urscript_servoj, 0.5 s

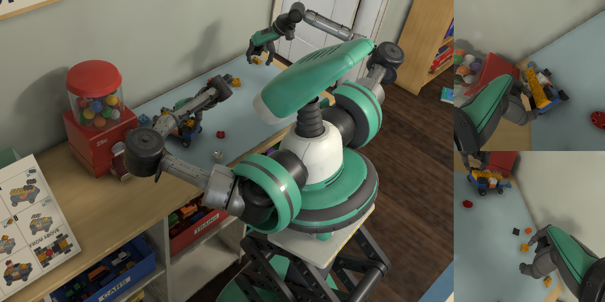R joints 132 87 -100 110 104 -70 -12, 500 -335 156, -2 -1 -100, 81 58 -2, 28, tips 15 17 124, 15 77 125, 6 43 74, -10 41 66, -21 39 60. L joints 115 28 -93 116 63 -100 98, 496 35 90, -2 10 -99, -97 -25 0, 19, tips 15 -23 124, 15 -68 125, 7 -45 63, -10 -42 56, -22 -42 51. Torso joints 144. Base. Camera -280 829 1140, 42 -55 -72, -75 -66 6
servoj([2.3001, 1.5108, -1.7512, 1.9235, 1.8239, -1.2159, -0.2022]) # right
rq_move(180) # right
set_thumb([0.015, 0.017, 0.124]) # right
set_index([0.015, 0.077, 0.125]) # right
set_middle([0.006, 0.043, 0.074]) # right
set_ring([-0.010, 0.041, 0.066]) # right
set_little([-0.021, 0.039, 0.060]) # right
servoj([2.0104, 0.4822, -1.6272, 2.0205, 1.1016, -1.7432, 1.7045]) # left
rq_move(206) # left
set_thumb([0.015, -0.023, 0.124]) # left
set_index([0.015, -0.068, 0.125]) # left
set_middle([0.007, -0.045, 0.063]) # left
set_ring([-0.010, -0.042, 0.056]) # left
set_little([-0.022, -0.042, 0.051]) # left
set_torso([0.144])
set_base([0.000, 0.000, 0.0000])

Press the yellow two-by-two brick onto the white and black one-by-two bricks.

servoj([2.1249, 1.2148, -1.8604, 1.5244, 2.0792, -1.0466, -0.7258]) # right
rq_move(181) # right
servoj([2.1318, 0.6821, -1.4458, 2.1069, 1.2829, -1.7822, 1.4734]) # left
rq_move(177) # left
set_thumb([0.015, -0.017, 0.124]) # left
set_index([0.015, -0.077, 0.125]) # left
set_middle([0.007, -0.044, 0.069]) # left
set_ring([-0.010, -0.041, 0.062]) # left
set_little([-0.022, -0.040, 0.055]) # left
